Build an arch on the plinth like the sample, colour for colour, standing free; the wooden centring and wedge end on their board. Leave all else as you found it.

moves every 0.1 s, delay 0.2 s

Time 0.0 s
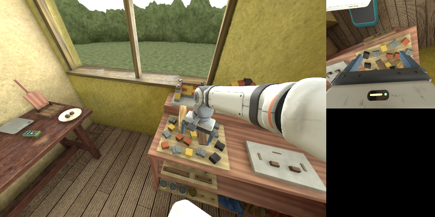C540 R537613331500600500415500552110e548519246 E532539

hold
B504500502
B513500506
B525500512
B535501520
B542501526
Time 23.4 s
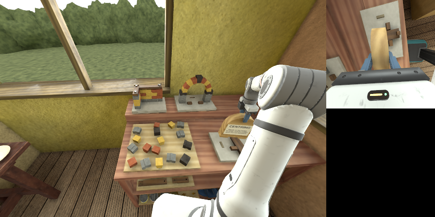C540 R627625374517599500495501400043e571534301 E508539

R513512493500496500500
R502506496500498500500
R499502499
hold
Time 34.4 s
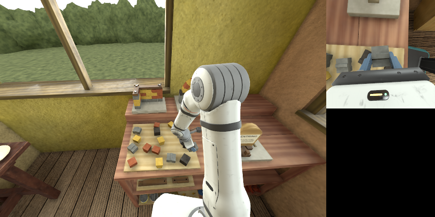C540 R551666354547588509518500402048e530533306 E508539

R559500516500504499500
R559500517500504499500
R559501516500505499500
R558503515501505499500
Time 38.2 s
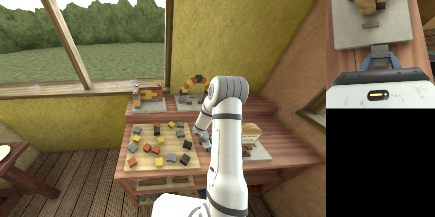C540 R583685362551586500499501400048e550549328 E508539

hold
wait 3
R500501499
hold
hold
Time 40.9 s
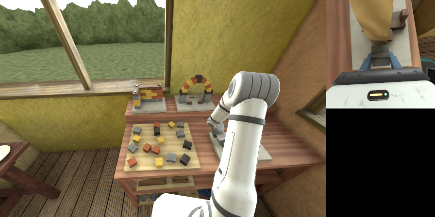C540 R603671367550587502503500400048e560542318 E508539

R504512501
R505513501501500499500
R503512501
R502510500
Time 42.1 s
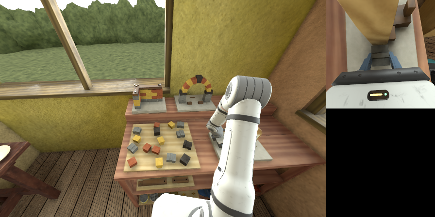C540 R605679368551586502503501400048e563547323 E508539

hold
hold
hold
hold
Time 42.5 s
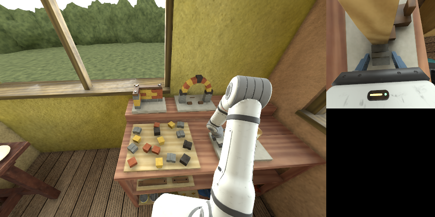C540 R605679368550586502503501400065e563547323 E508539

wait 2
R498493499
R495486500
R489474500500500501500
R482467502501501503500
R467468505501501505500
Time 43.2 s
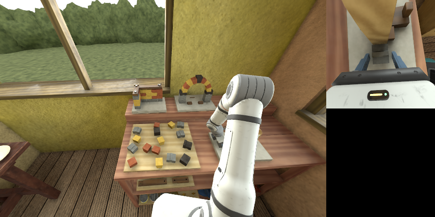C540 R603674367550587502503501400065e561544320 E508539

R453476508501502508500
R443487511501502509500
R441495512501502510500
R440499512501502510500
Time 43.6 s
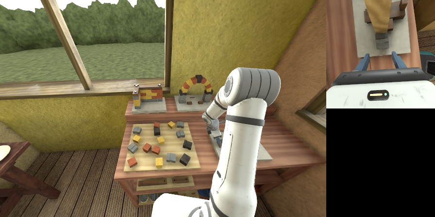C540 R589664370543590503501502400065e555538314 E508539

R440500513502502510500
R440500513502502510500
R440501513501502510500
R440501513501502510500
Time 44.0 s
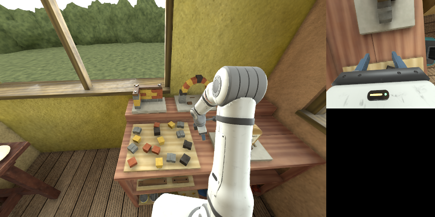C540 R565663375531595504498505400065e546536313 E508539

R440501513501502510500
R440500513501502510500
R440500513501503510500
R440500514501503510500
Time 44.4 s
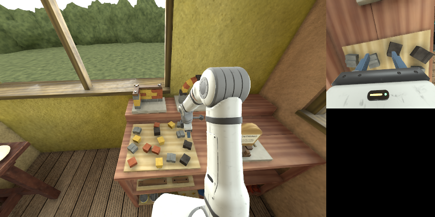C540 R541663379519598504495505400065e538537314 E508539

R440500513501502510500
R440500513501502510500
R440500513501502510500
R440500513500503510500
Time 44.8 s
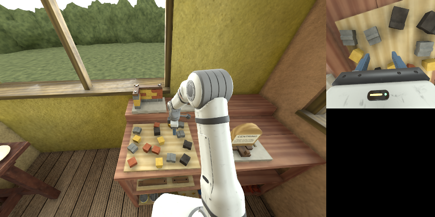C540 R517663385506600505491505401065e529540317 E508539

R440500513500503510500
R440500513501502510500
R440500513501502510500
R440499513500502510500
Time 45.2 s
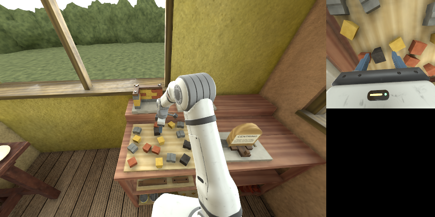C540 R493663390493600505486504401065e521544319 E508539

R440499513500502510500
R440500513500502510500
R441502513500503510500
R447508512500503509500
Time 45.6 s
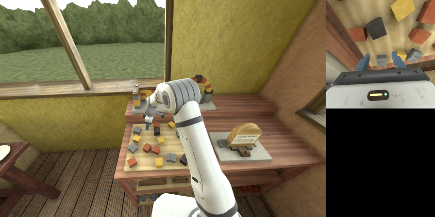C540 R468662394480598506484503401065e513549323 E508539

R456515510501502508500
R472517506501501506500
R487515503
R496509501
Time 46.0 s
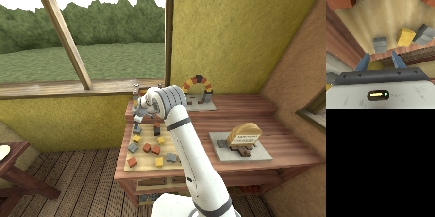C540 R448666399469595507480501402065e505558327 E508539

R499504500500500501500
hold
R501501500
hold
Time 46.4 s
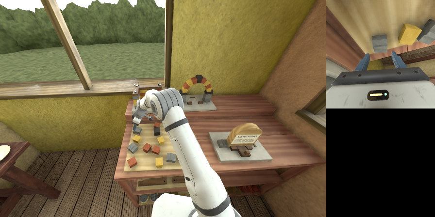C540 R446669399467594507480500402065e503561328 E508539

hold
hold
R500503500
R500509500
R500517500
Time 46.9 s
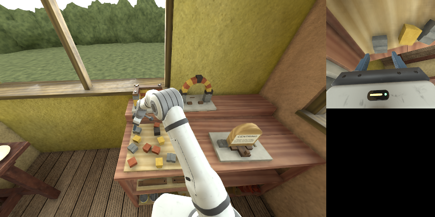C540 R446669399467594507480500402065e503561329 E508539

R500522500500500501500
R500522499
R500519499
R500513500
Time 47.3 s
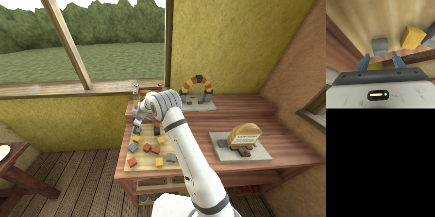C540 R446677399466594507480500402065e502566331 E508539

R500510500500500500478
R500506500
R500503500
hold
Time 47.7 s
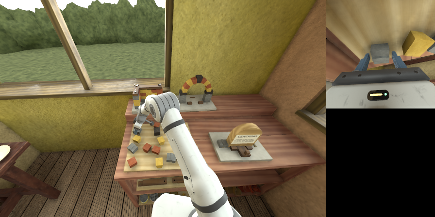C540 R446682399466594507480500402065e501568332 E508539

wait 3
R500500500500500500492
hold
hold
R500493500
R501485499
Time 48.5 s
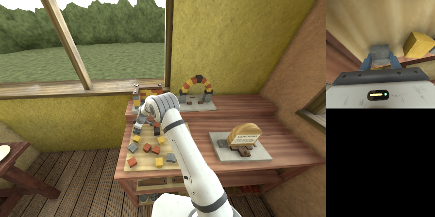C540 R446682399466594507480500402048e501568333 E508539

R504470499
R510459498
R527454497500499500500
R546456494500498500500
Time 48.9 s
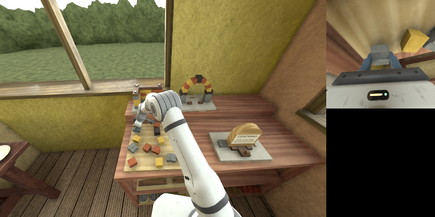C540 R447675399466594507480500402048e502565331 E508539

R561462493
R566468491500498500500
R568473491
R569474491500498499500
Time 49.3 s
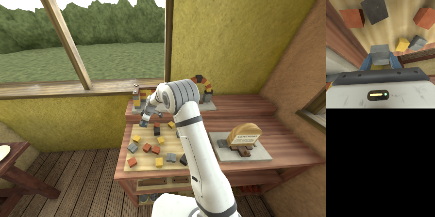C540 R469657396465594507482500402048e517548322 E508539

R569473491
R568473491500498499500
R568473491
R569474491499498500500
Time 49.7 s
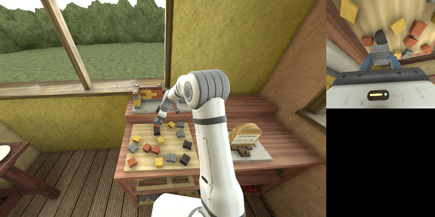C540 R496646393466594506485501401048e531538315 E508539

R569474491499498500500
R569474491500498500500
R569473491500498499500
R569473491500498499500
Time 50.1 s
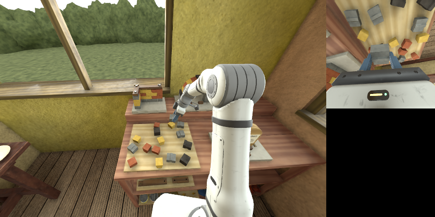C540 R524636389465594505487500401048e543533307 E508539

R569473492500498499500
R569474492500498500500
R569474492500498500500
R570475492
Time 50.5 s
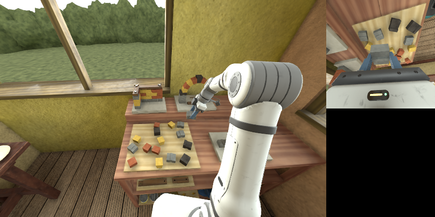C540 R551625386466594504490501401048e553530302 E508539

R570476491500498499500
R570478491
R571481491500498500500
R572483491500498500500
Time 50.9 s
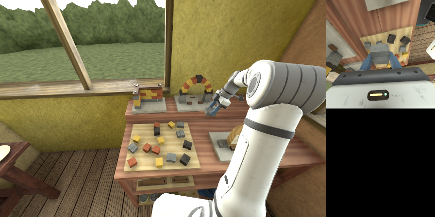C540 R575617383466594503492501400048e560531300 E508539

R572486491
R572489491500498500500
R572494491500498500500
R573500491
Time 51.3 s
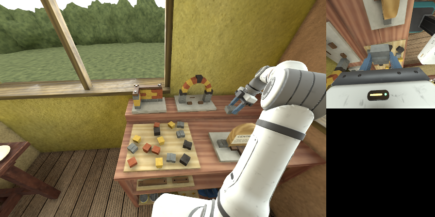C540 R608609379465594503494501400048e576537303 E508539

R572508490500498499500
R570515490
R566526491500498500500
R562536492
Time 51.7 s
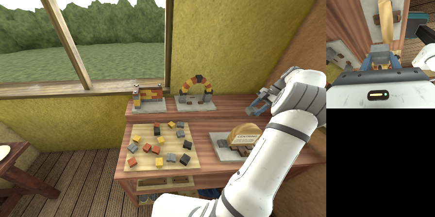C540 R633611375466594502497501400048e588545306 E508539

R554548494500498500500
R546555494
R538561494500498499500
R532565494
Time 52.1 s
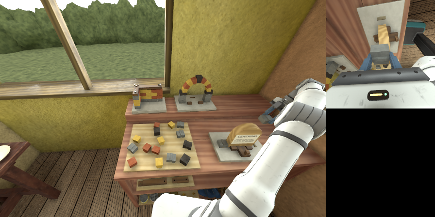C540 R659629372465594500499500400048e609569312 E508539

R522569496500498499500
R512569496
R500562497500498500500
R492551497
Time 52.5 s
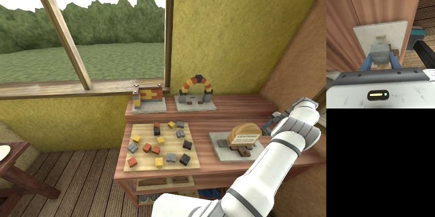C540 R669656370466594499502500400048e617586314 E508539

R489534499
R491520499
R495508500
R498503500
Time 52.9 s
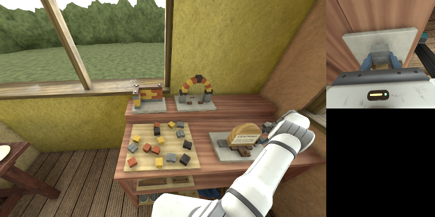C540 R666672369466594499503500400048e617588315 E508539

hold
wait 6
R497503499
R494507499
R494509499
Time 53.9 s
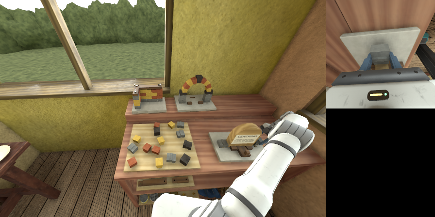C540 R665673369466594499503500400048e617588315 E508539

R496509500
R498508500
R499507500
hold
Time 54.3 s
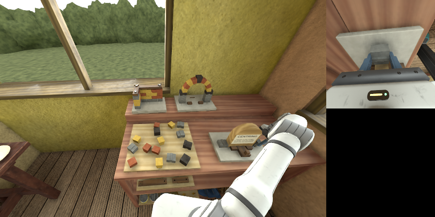C540 R663677369466594499503500400048e617588315 E508539

R501501500
hold
hold
R500499499
